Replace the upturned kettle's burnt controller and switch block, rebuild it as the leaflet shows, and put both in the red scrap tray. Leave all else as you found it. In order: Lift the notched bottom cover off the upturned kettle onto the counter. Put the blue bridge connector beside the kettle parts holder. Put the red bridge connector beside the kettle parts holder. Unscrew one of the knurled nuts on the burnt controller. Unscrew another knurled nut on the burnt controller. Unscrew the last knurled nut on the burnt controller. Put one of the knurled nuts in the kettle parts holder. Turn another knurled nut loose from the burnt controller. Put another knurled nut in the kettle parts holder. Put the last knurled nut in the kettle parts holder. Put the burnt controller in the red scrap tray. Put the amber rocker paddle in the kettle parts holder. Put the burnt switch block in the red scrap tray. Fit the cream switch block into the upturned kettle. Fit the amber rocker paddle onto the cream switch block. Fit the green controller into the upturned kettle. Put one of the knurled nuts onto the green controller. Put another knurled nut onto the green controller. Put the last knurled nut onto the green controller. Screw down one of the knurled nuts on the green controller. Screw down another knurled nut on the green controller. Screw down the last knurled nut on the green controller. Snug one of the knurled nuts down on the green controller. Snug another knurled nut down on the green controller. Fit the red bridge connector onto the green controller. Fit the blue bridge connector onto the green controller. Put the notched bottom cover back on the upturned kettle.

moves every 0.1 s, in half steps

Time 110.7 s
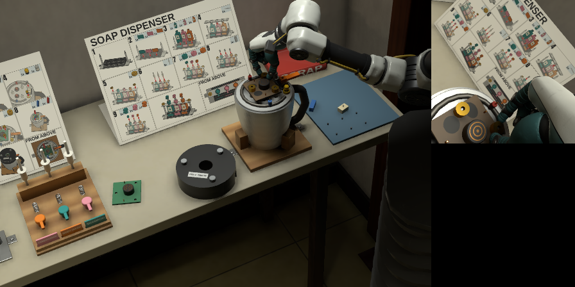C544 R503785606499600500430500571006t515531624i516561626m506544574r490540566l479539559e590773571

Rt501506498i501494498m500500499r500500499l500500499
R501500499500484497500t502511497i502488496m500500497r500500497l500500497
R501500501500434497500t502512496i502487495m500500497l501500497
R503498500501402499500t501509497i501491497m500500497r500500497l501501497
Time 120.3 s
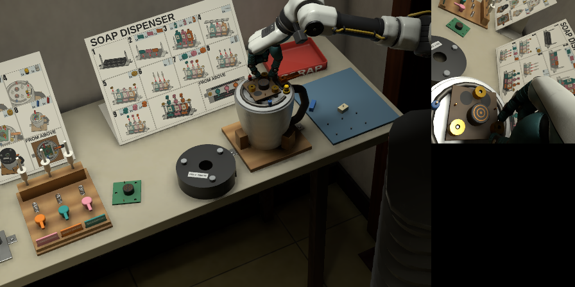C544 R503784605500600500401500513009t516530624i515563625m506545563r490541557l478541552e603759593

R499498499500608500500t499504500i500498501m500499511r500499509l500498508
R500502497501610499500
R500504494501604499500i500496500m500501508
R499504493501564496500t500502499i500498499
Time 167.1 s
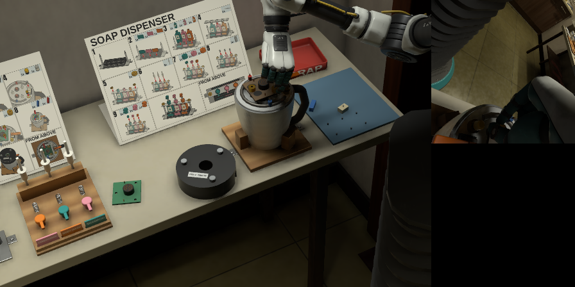C544 R511785592481598497516500401000t523541623i516557625m506545563r490543556l478541551e585755594

R490490496t492486502i499508501m500500507r500498508l501498507
R490486496t492486501i499509500m500500505r500499505l501499505
R493482496t492488501i499509500
R497484497500504500500t496495500i499503500m500500502r500500502l500500502
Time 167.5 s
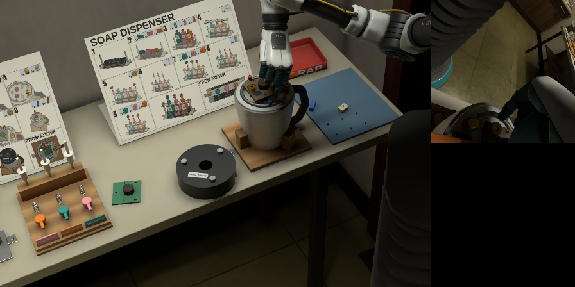C544 R509784592480598497516500401013t515527624i515566625m506544570r490541562l479539557e584755594

R500494497500528497500t499500500m500500502
R501504496500558494500t501502500i500498500m500500502
R503506494500576494500m500500502r500500502l500500502
R501500496499580496500t501501500m500500502
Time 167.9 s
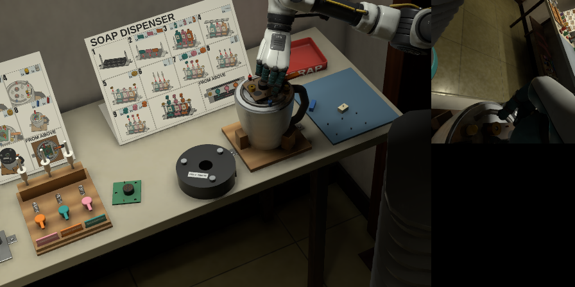C544 R509784592483599504482501402013t514527624i515567625m507544572r490541564l478539559e593753598

R499498496497582494500
R497498494496578496500m500500502
R497500494497552497500
R499504496500522500500
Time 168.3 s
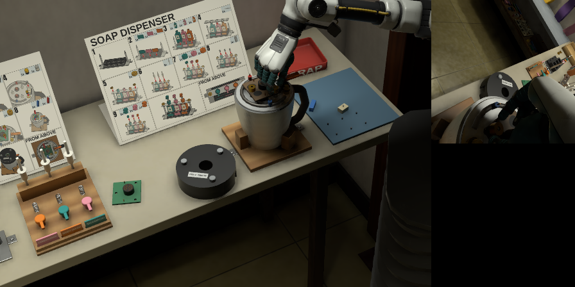C544 R509784592490599508437500422013t515527624i515566625m507544574r490541566l478539560e605749601

R499506499
R499506499503500500500t500505500i500496500
Ri500495500
R499500499501500499500
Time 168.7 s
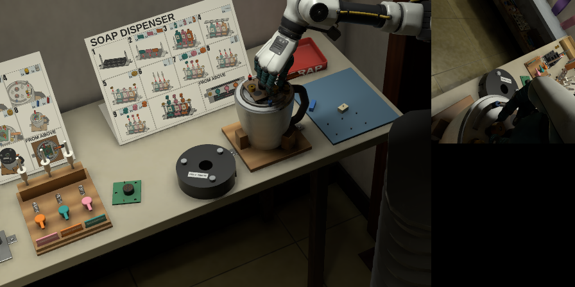C544 R509785592490599510436501424009t515530624i515565626m507544574r490541566l478539560e605750600

Rt501503499i501495499m500500499l501500499
Rt501508497i501491497m500500497r500500498l501500498
Rt501513496i502487496r500500497l501500497
Rt501513496i502489496m500500497
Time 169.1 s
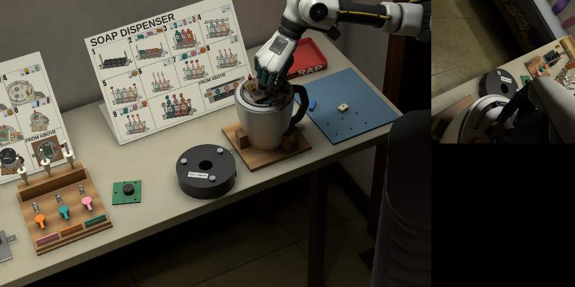C544 R509785592490599510435501424005t515532624i516560624m507544572r490541564l479539558e605750600

Ri502489496m500500497r500500497l500500497
Rt501513496m500500497r500500497
Rm500500497l500500498
Ri501490497m500500497r500500497l501501498
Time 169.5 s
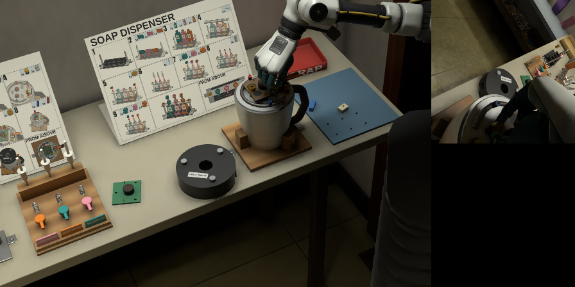C544 R509785592490599510435501424004t515533624i516559624m507544568r490541560l479539555e605750600

Rt502521493i503483494m500500497l500501498
Rt504531486i506472487m500500497r500501498l500501498
R500500497501496499500t504533485i506470485m500500497r499501498l500501498
R500500497501488499500t504534484i506469484m500500497
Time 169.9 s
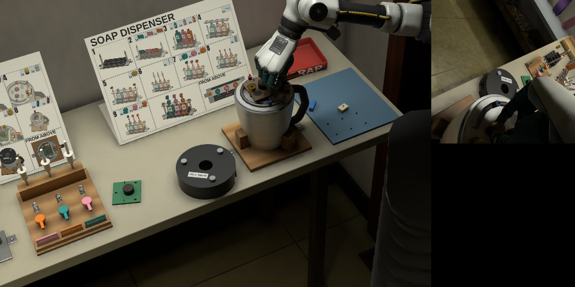C544 R509785592490599510437502423003t515534624i516559624m507544565r490541558l479541552e605750600

R500500497500482500500m500501498r500501498
R500500497500480500500i506470484l500501499
R500500497500478500500r500501499
R500500497500478500500
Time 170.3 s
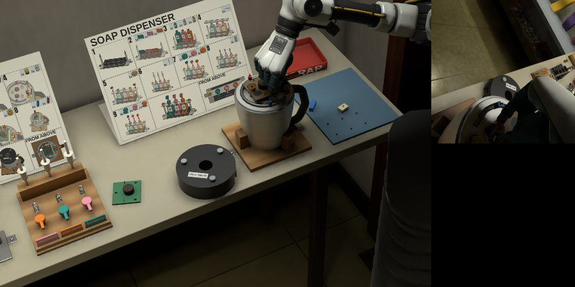C544 R509785592488599508448501415003t518534624i516559624m507545563r490542556l478542551e602751600

R500500497499478499500
R500500497500478497500
R501500496501478499500
R501500496500478500500t499533484i506469484r500501499
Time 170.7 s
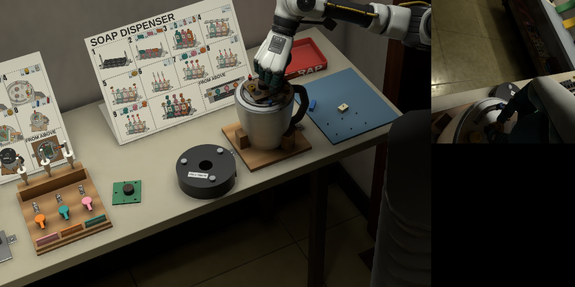C544 R509785592488599507460502408003t520534624i516559624m507545563r490542556l478542551e598752598

R501500496500478500500
R501500496500478500500
R500500497500480500500
R496500499500480500500
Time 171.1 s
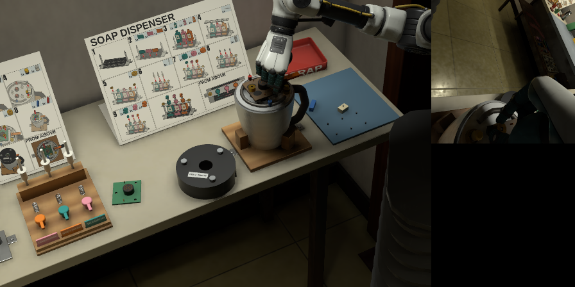C544 R510785592487599505472502404002t518535623i517558624m507545563r490543556l478542551e594754597

R494500500500478500500
R494500500500478500500
R493500499500478500500
R494500497500480500500t498531485
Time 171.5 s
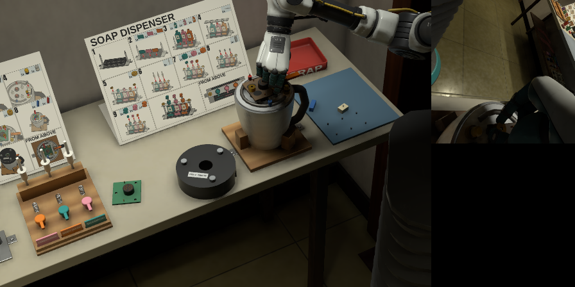C544 R510785592487599503488502401001t520536623i516558624m507545563r490543556l478542551e590755595

R494500497500480500500
R494500497500478500500
R494500497500478500500
R494500497500478500500t495531485i506470483
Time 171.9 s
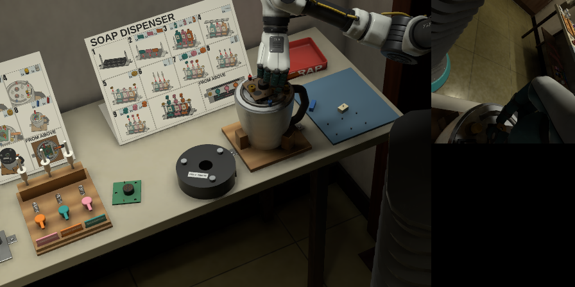C544 R510785592487599502502502400000t521536623i516558624m507545563r490543556l478542551e585756593

R494500497499482501500
hold
hold
R493500499500498500500t493529486i506469483
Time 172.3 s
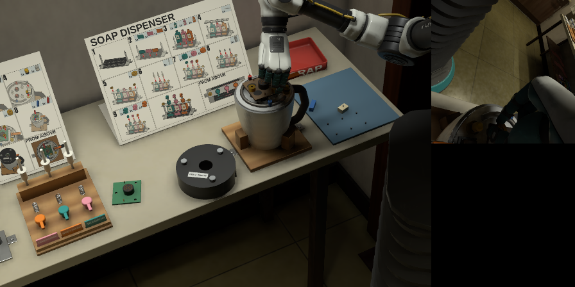C544 R511786592487599500508501400000t520539622i517555623m507545563r490543556l478542551e583756592

R491500497
Rt500527486i505474485
Rt500522490i504478489
R487496496t499509497i501491497
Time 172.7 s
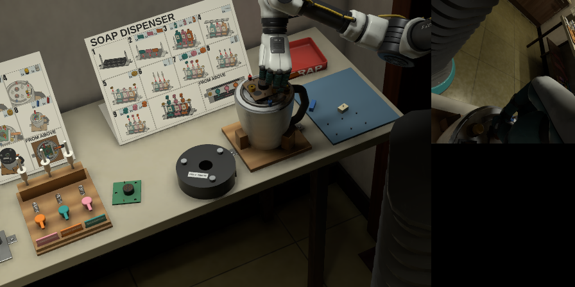C544 R511786591487599500509501400000t523551618i517552622m507545563r490543556l478542551e583756592

R487490501t497488504i500503501
R487486504t497486504i500506501
R490482504t496485504i500508501
R492480503t491478505i499510501m500500503r500499502l500500502
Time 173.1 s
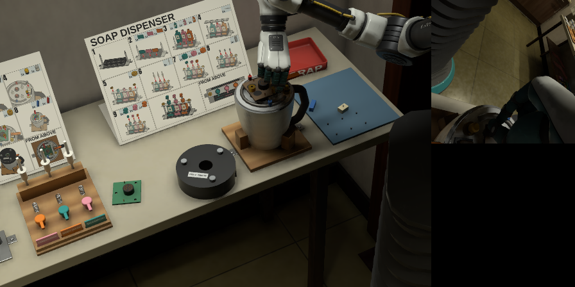C544 R510784592487599500508501400000t526542620i517560624m507545563r490543556l478542551e582756592

R494482500t487477505i498510501m500499506r500498506l501498505
R497486497t488481503i498505501m499498507r500498505l500498503
Rt496495501m499499507r500499507l501498505
Rt501502500m500500502r500499505l500500503
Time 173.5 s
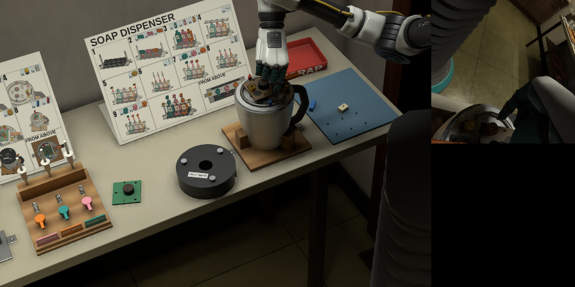C544 R509782592487599500509501400018t513523624i515567625m506543571r490541563l479540556e582755593

Rt502505500m500500502
Rm500500502r500500502l500500502
Rr500500501l500499502
Rm500500502
hold
hold
R501496499
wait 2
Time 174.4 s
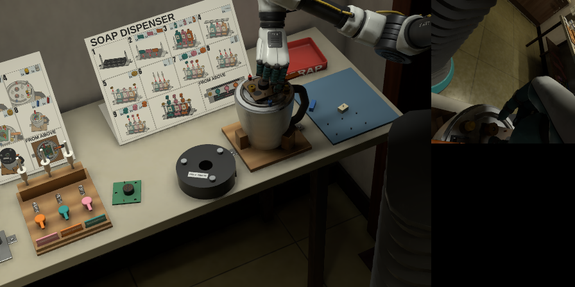C544 R509782592487599500509501400013t515527624i515567625m506543574r490540566l478539559e582755593

hold
R500496497499536496500t500503500i500499500
R500496497499570490500t501508498i501494499m500500499r500500499l501500499
R501496499496592487500t500503499i500498500m500501500r499500500l501500500
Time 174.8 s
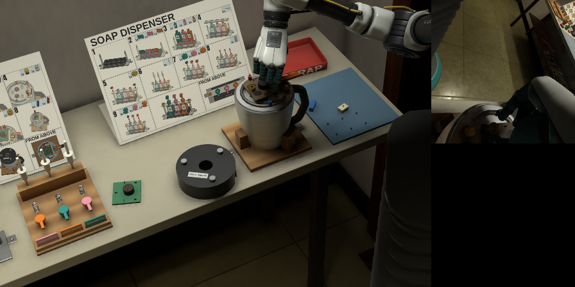C544 R509782592492600503478501402007t515531624i516564625m506543573r490540566l479539559e587754596

R500496497493596487500t500499500i500501500
R499502496493598490500i499503501m500500501r500500501
R499506496493590493500t500497501
R499510496494560497500
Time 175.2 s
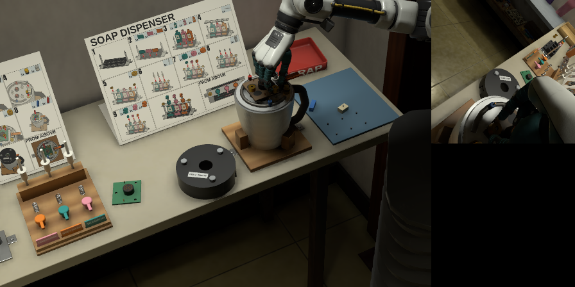C544 R509783592500600501424501435011t515528624i515566626m507543574r490540566l479539559e602749601

R499512496
R497512497501504499500
Rt500505500i501495500
R497502497t500505499i501495499r500500499
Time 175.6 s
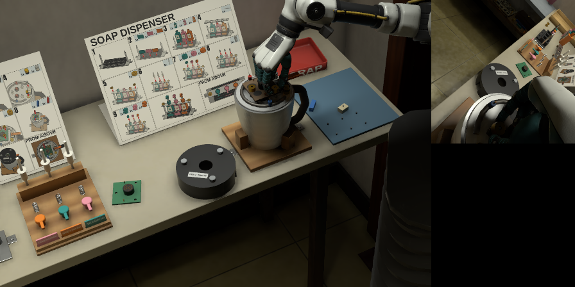C544 R509785592501600500421501439009t515530624i515564626m507543574r490540566l479539559e604751600

Rt500510497i501490497m500500497r500500497l500500498
Rt501514496i502486496l500500497
Rt501514496m500500497r500500497l501500497
Ri502489497m500500497r500500497l501501497
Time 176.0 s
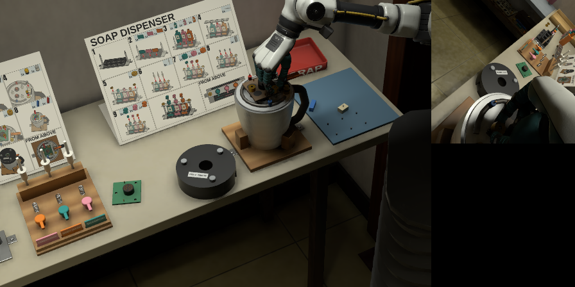C544 R509785592501600500421501439004t515533624i516560625m507543571r490540563l479539556e604751600

Rm500500497r500500497
Rm500500497r500500497l500500498
Rt502513496m500500497r500500497l500500498
hold
